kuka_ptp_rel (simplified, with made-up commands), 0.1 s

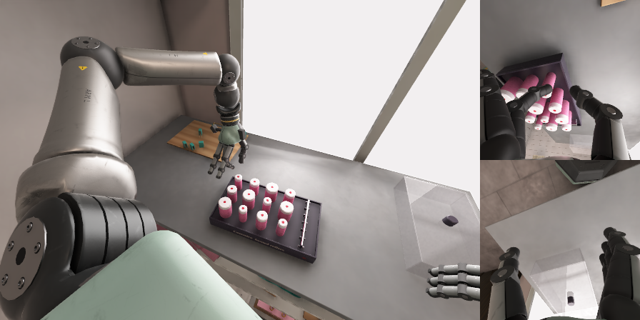R joints 129 48 -124 122 -74 20 69, 453 -252 149, 0 0 -100, 0 100 0, 126, tips 0 -75 145, 23 74 147, 0 74 147, -23 74 147. L joints 126 62 -131 100 -76 30 -58, 474 374 116, -12 -25 -96, 99 -5 -11, 26, tips 0 25 144, 23 -99 132, 0 -20 145, -23 -101 130. Torso joints 638. Base. Head 40 44. Camera 117 54 589, 55 47 -69, 65 -76 0

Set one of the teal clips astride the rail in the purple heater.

L: PTP_REL {A1 -1.08, A2 -1.18, A3 -0.21, A4 -3.57, A5 -0.02, A6 -0.48, A7 1.23}
L: GRIP(24.2)
L: SET_thumb({thumb_x 0.0, thumb_y -1.6, thumb_z -0.6})
L: SET_index({index_x 0.0, index_y -0.7, index_z -1.0})
L: SET_middle({middle_x 0.0, middle_y 3.3, middle_z -0.9})
